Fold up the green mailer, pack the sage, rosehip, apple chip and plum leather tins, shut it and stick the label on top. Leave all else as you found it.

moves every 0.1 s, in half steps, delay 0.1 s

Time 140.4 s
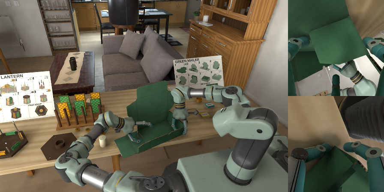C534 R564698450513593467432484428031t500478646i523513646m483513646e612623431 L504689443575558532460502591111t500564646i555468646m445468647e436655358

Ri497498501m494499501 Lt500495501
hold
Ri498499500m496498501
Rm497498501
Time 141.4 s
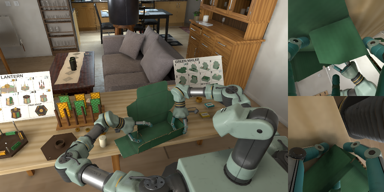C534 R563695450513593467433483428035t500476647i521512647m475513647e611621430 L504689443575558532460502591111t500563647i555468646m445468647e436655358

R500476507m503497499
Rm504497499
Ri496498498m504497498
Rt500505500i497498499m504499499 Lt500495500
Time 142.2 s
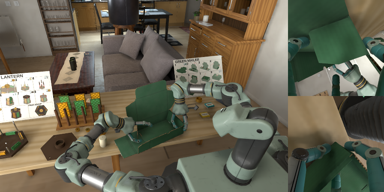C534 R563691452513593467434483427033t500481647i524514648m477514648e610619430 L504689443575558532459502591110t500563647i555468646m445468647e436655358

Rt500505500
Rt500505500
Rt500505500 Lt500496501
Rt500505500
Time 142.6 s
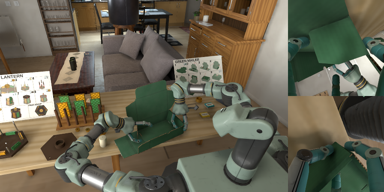C534 R563691452513593467434483427029t500487647i524514648m477514648e610619430 L504689443575558532459502591110t500563647i555468646m445468647e436655358

Rt500502499i494497498m504497498
Rt500505496i488493495m511493495 Lt500496500
Rt500509494i483490492m516490492 Li532497492
Rt500511494i483490492m516490493
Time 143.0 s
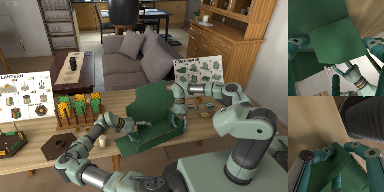C534 R563691452513593467434484427021t500490646i520512647m481512646e610619430 L504689443575558532459502591111t500563647i555468646m445468647e436655358

Ri486491493m509494496
Rt500510495i487490493m503497499
Li532497491
Ri488489493
Rm503496498
hold
Ri488488493 Li532496490
hold
Ri489487493
hold
Rt501511494m502497499
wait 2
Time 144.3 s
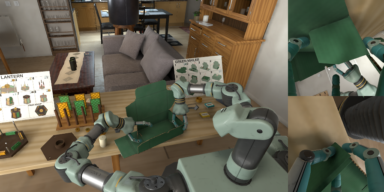C534 R563691452513593467434484427015t500491645i519511646m486508644e610619430 L504689443575558532459502591111t500564647i555468647m445468647e436655358

R500504500i489486492
R500510500
R500516500t501512493m501497499
R502518499
R500520497497500500500
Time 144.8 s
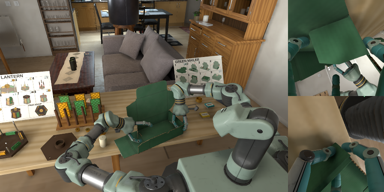C534 R563693452513594467434484427015t500491645i519509646m486508644e610620430 L504689443575558532460502591111t500564647i555468646m445468647e436655358

R500520497t501510494m500497500
R498526497
R496528495t501508496i486492492m500494499
R495530494497498500500t501506497i485497494m502492498
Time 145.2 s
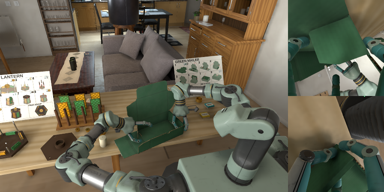C534 R564695452513593467433483427009t500495642i515498641m486511645e610622430 L504689443575558532460502592111t500564646i555468646m445468647e436655359

R495528494t501506498i494505500m502490497
Rt500505498i492506499m508492495
Lt500495501
hold
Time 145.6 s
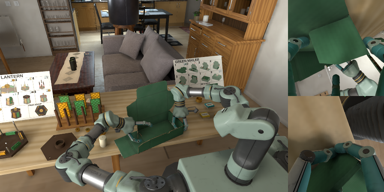C534 R564697453513593466434483427008t500495643i514498641m488512643e609623430 L504689443575558532460502592111t500564646i555468646m445468647e436655359

R496516491
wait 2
R494516492494500495500
R495518494490500493500
R495520494485498489500
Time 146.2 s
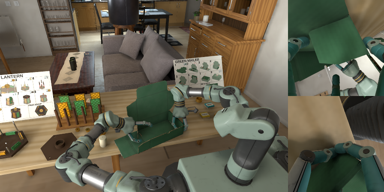C534 R564697453514593465434483427007t500495642i514498641m489512643e609623430 L504689443575558532460502591111t500564647i555468646m445468647e436655359

R495520494485498489500 Lt500495500
R495520494485498489500
R494520492485500489500
R495524494485500489500
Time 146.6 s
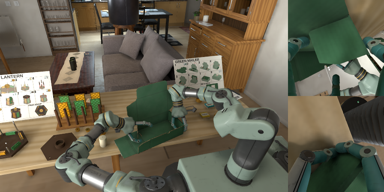C534 R564698453520588457433480428008t500495642i516499641m490513642e599627429 L504689443575558532460502591111t500564647i555468646m445468647e436655359

R497528492482500489500
R500532493481498487500
R496532491482498489500
hold
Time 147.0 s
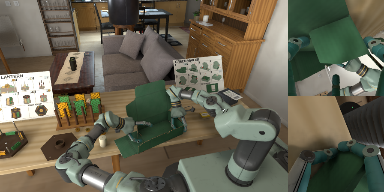C534 R564700453524583450432477430012t500495642i521503643m491513642e587636425 L504689443575558532459502591112t500565646i555469646m445468647e437655359

R495526486 Lt500493501
Re478538487
hold
Lt500492501
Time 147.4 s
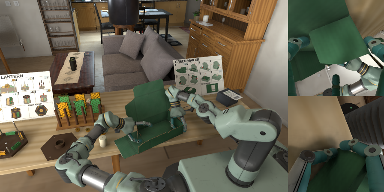C534 R564700453524583449432476430013t500495642i523504643m491513642e582641423 L504689443575558532459502591112t500565646i555469646m445468647e437655359

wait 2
Li532495491
Lt500491501
R498522484t500507497i479497494m506488496e486524491 Li531495491
R501510492498500497500t500516490i468491485m517482487e510498507
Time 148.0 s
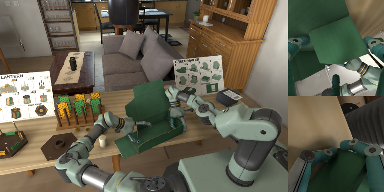C534 R564700453524583449432477430013t500495642i523504643m492513642e582641423 L504689443575558532459502591112t500565647i555468646m445468647e437655359

R502500499500500500500t500521485i463488478m522479480e539474516
R504496499507500502500t500520486i464489480m522479481 Lt500491500
R504496492512500503500i472494486m522480482
R504492485519498506500t500514491i483497494m516487489
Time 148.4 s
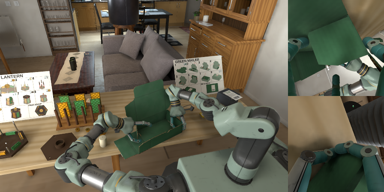C534 R563699455522585453433478429006t500496643i513498638m491513642e587637425 L504689444575557533459502591111t500563647i555467646m445468647e436655358

R504492485523498508500t500504498i498501500m506495497
R504488485528500512500t500499500i503502501m501500499
R503488488531500515500t500499499i504503500m500500499 Lt500494501i531498492
R502488489533502518500t500501499i502502500m501498499
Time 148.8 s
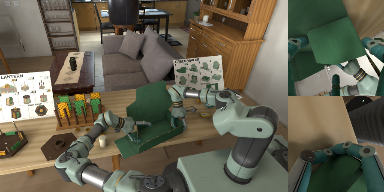C534 R564698454518592466435485426009t500494644i514497638m490514643e605629430 L504689444575558532460502591110t500562646i555467646m445468647e436654358

R501490492534500520500t500501499i501502500m501499499 Lt500495501i531498492
R502490493533500518500t500498499i504503501m498501499 Li531498492
R502494493522500513500t500497499i505504502 Lt500496501
R499494496513502508500t500497499i506505502m497501499 Li531499492
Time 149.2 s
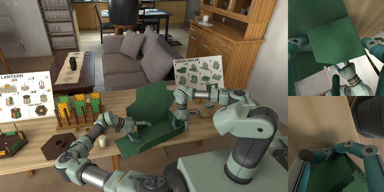C534 R564697453507599487436495423015t500491643i518499639m488516643e623628431 L504689444575558532460502591110t500562647i555467647m445468647e436654358

R495488494510508503500t500498500m498500500 Lt500496500
R491480492514516502500t500493501i505506502m495499500 Lt500496500
R489474488517520503500t500487503i505508504m491500502
R488472487518522501500t500484503i506511505m488501503 Lt500497500
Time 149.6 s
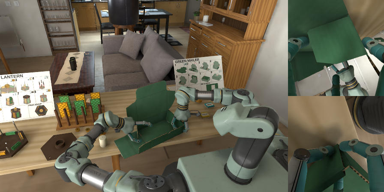C534 R563695452505600493432498427026t500485644i523504641m484517643e625627431 L504689443575558532460502591110t500562647i555468647m445468647e436654358

R487474489519520499500t500487502i504509504m488500503
R487476492519520496500t500495501i501505503m489499503 Lt500497500
R488480494517518490500i498502502m491498502
R489480498517518483500t500502500i499501500m499497500
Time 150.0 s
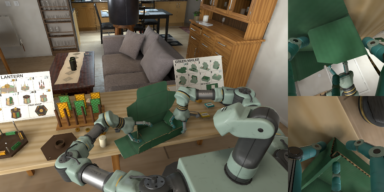C534 R560691450507600505423508437047t500471646i527515646m468517647e624624431 L504689443575558531460502592111t500563647i555468647m445468647e436654359

R490482500516518481500t500506498i494497498m510495497 Lt500497500
R490482503516518478500i494497498m512495497
R490482503516518478500t500504499i496498499m508497498
R490484503515516479500t500499500i499500500m501499500
